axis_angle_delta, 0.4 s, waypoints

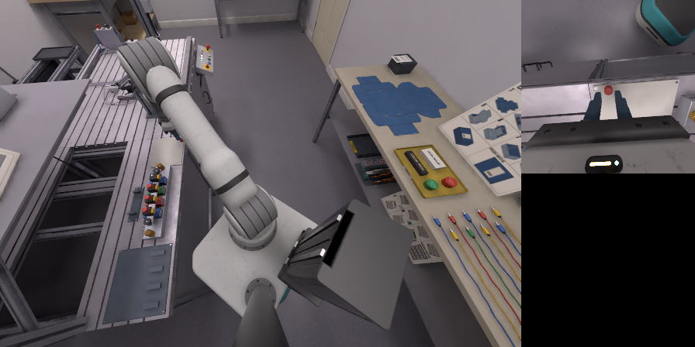R 658 -161 42, 0 0 -100, -68 73 0, 24. Base. Camera -39 96 734, 28 -40 -87, -82 -57 0

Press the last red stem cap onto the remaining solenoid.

position: 0.0 0.0 -2.0
base: 0.0 0.0 0.0
